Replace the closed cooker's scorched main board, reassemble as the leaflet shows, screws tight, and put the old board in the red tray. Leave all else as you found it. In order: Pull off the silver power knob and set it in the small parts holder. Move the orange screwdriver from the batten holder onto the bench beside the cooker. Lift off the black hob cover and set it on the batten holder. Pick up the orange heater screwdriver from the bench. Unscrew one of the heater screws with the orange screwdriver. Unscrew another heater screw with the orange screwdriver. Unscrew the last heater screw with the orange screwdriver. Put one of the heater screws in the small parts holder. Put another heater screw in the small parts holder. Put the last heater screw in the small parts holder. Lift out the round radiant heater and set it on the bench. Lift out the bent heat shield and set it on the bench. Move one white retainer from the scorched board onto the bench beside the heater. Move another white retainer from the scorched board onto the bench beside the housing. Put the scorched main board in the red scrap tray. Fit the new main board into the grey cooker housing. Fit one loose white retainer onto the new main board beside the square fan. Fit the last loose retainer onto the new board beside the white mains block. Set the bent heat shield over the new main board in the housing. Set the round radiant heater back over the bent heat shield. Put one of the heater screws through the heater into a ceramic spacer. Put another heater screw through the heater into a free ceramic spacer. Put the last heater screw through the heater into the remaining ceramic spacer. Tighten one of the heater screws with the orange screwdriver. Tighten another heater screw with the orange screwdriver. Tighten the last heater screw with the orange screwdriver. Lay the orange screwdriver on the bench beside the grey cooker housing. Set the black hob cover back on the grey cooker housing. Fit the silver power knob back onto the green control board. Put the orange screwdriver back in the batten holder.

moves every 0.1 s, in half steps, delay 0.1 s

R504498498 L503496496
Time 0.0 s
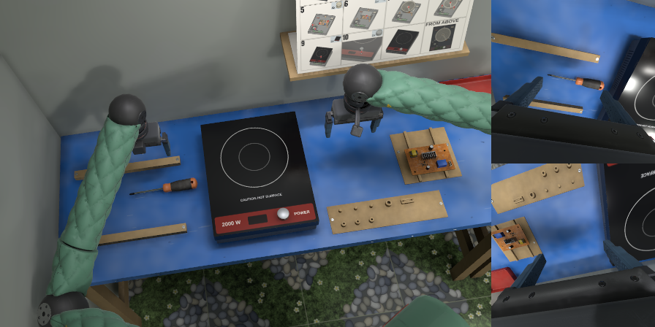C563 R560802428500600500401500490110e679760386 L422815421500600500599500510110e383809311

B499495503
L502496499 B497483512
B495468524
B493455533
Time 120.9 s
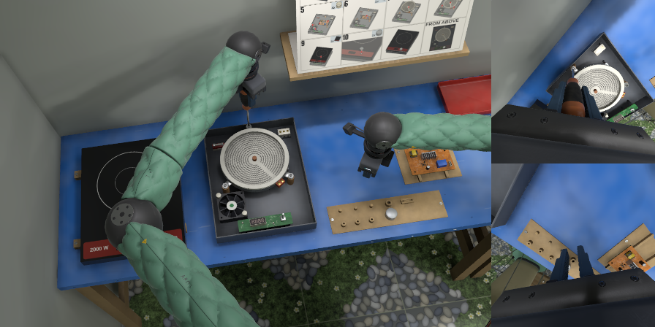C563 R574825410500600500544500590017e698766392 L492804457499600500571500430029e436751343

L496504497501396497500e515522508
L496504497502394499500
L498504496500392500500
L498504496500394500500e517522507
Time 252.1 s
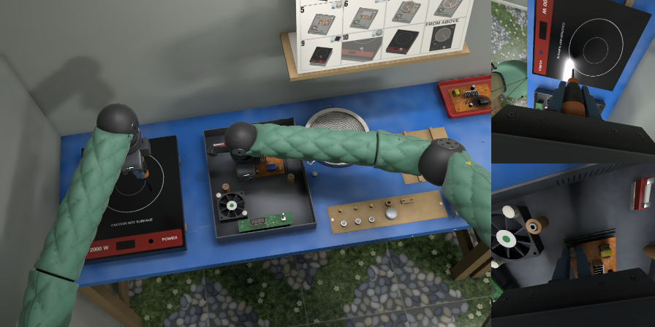C563 R488847419500600500485500599013e613784393 L424792399500600500486500599029e397753276

hold
hold
hold
hold
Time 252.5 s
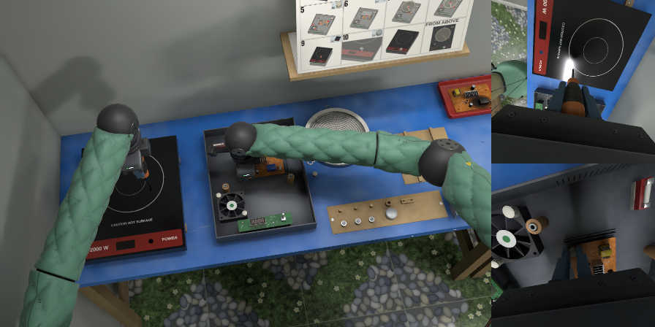C563 R488847419500600500485500599013e612784393 L424793399500600500486500599029e397753277

hold
R504506498
R504496498
R504494498
hold
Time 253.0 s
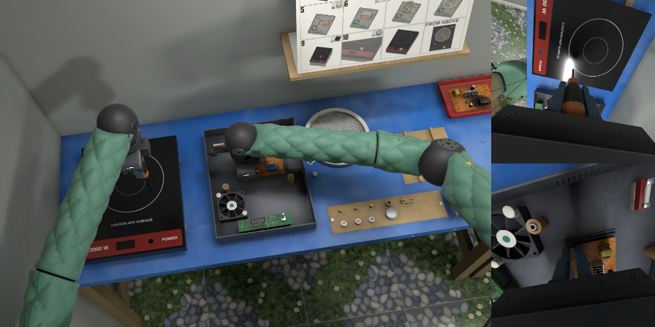C563 R488847419500600500485500599013e613784393 L424793399500600500486500599029e397753277

hold
hold
hold
hold
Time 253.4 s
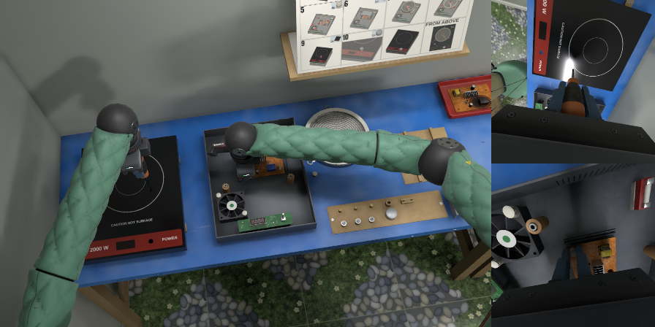C563 R488847419500600500485500599013e613784394 L424793399500600500486500599029e396753276

R504496498
hold
hold
hold
R504496498500500500519
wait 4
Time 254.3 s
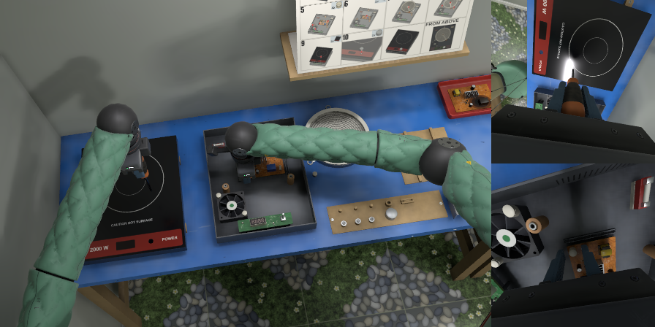C563 R489846419500600500485500599032e613784394 L424793399500600500486500599029e397753276

R504474498
R506446499
R527440500
R554456500
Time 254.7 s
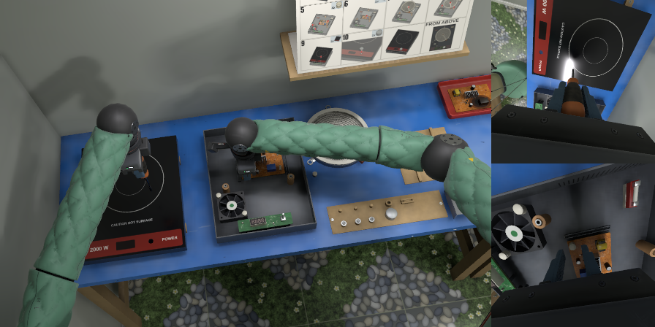C563 R489840420500600501485499599032e614782395 L424793399500600500486500599029e397753276

R581476501
R598488502
R606498502e584512502
R606498500e585512500
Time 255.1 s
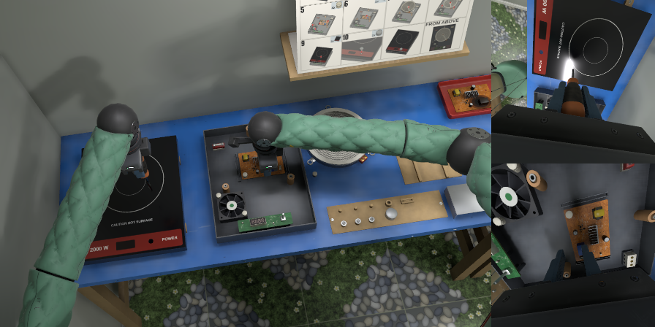C563 R507836420500600501485499599032e629781398 L424793399500600500486500599029e397753276

R601498500e581508497
R602498502
R599502501
R595506501
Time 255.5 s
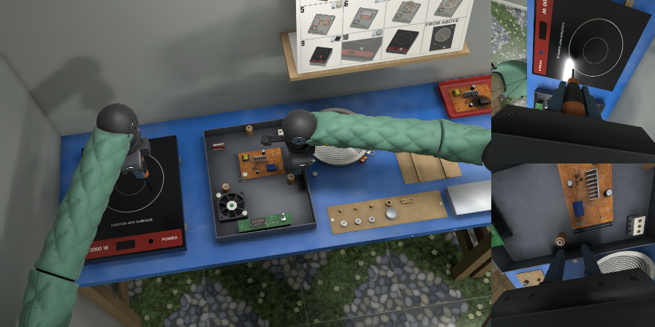C563 R528836421500600501485499599032e650782398 L424793399500600500486500599029e396753276

R567516500
R538526501
R513522498
hold
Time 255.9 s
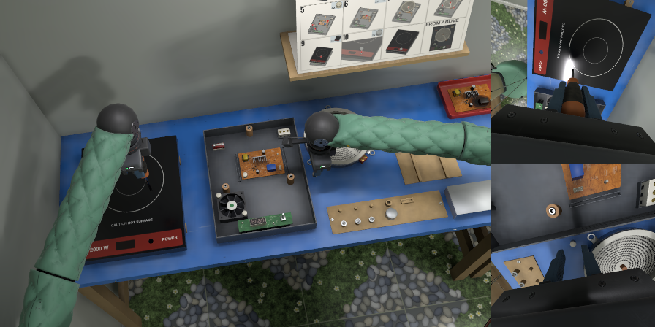C563 R540840421500600500485500599032e664782396 L424793399500600500486500599029e396753276

hold
hold
R504522498
R504546498
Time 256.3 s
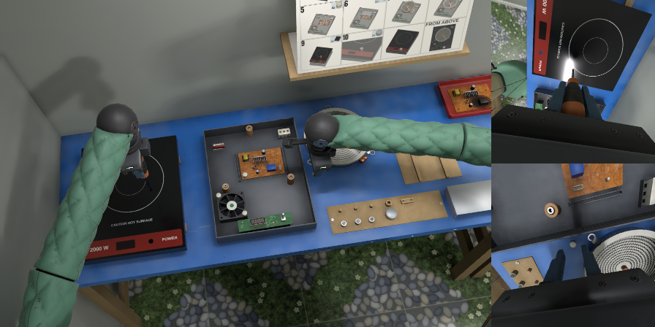C563 R540841421500600500485500599032e664783395 L424793399500600500486500599029e396753276

R503552496
R502534499
R502516499
R502504499500500500500
